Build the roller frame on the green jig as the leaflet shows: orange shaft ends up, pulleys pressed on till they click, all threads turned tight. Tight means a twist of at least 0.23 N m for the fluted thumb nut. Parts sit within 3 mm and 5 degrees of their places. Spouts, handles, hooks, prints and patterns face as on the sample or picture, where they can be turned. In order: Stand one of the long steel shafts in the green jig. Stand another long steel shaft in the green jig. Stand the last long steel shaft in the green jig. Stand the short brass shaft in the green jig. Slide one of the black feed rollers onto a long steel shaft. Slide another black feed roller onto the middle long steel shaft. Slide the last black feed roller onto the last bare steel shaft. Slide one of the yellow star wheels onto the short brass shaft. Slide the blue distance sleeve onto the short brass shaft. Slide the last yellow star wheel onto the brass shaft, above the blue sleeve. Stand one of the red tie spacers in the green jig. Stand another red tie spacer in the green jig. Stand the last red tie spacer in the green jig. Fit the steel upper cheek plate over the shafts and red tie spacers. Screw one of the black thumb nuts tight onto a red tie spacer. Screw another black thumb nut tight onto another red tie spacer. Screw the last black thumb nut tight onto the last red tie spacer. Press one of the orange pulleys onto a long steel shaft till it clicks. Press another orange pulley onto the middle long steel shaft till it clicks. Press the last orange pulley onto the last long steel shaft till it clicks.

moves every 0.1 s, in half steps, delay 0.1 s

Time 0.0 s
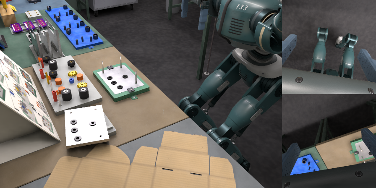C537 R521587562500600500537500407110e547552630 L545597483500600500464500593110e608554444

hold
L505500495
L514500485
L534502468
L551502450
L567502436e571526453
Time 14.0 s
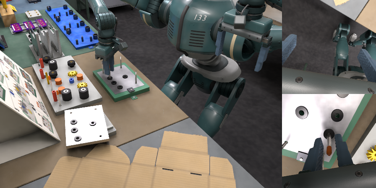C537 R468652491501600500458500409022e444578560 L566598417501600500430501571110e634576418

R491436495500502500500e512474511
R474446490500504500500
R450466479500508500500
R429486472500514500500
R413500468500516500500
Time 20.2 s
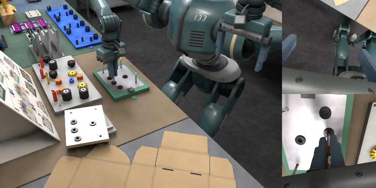C537 R473652483501600500429501429006e447575550 L566598417501600500430501571110e634577418

Re502498496
hold
hold
R500504500500500500516
hold
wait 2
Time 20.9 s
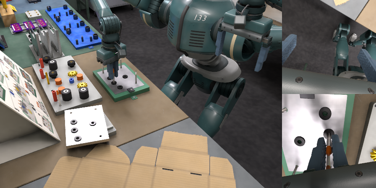C537 R473653482501600500429501429017e447574549 L566598417501600500430501571110e634577418

R500494500
R500484500
R498462499
R498438499
R490434492
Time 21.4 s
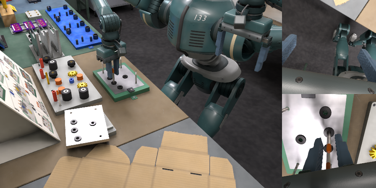C537 R473649482501600500429501429022e448573550 L566598417501600500430501571110e634576418

R481450485500504500500
R466474475500508500500
R454490463500514500500
R439500453500518500500
R426504444502520501500e504510455
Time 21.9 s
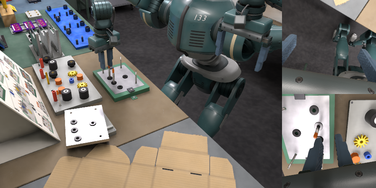C537 R466638477501600499425500434022e449571550 L566598417501600500430501571110e634576418

R416504436502522501500e507512445
R414504432499524502500e508518440
R412506431499524502500e509526434
R411506433499524502500e514532428
R418504437499522502500
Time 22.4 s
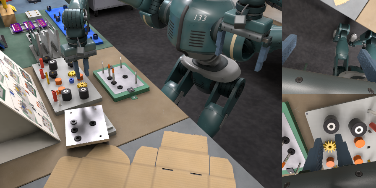C537 R445639460501600500413501450022e450576535 L566598417501600500430501571110e634576418

R424504443499520502500
R441502454499516502500
R460502469499510502500
R480502482499506502500
R492502493
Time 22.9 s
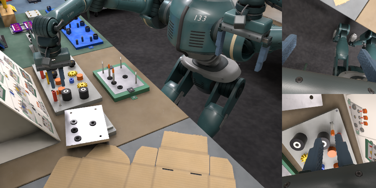C537 R428640447500600500407500464022e456585517 L566598417501600500430501571110e634577418

hold
hold
R500510500
R500524500
R500546500
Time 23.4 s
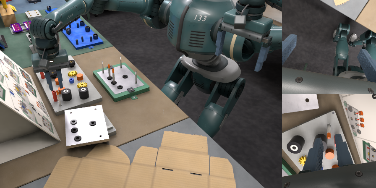C537 R427642446500600500406500465022e457586516 L566598417501600500430501571110e634577418

R500558500500498500500
R500550500
R500534500500500500493
R500518500500500500500
R500510500
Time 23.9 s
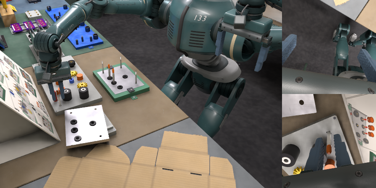C537 R427653446500600500406500465016e455591516 L566598417501600500430501571110e634577418

hold
hold
R500500500500500500485
hold
hold
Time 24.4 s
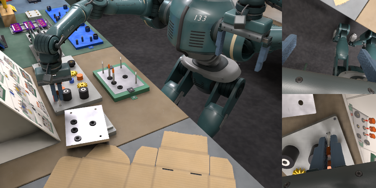C537 R427654446500600500406500465007e455592516 L566598417501600500430501571110e634577418

hold
R500498500
R500486500
R500470500
R503444499
R510428503
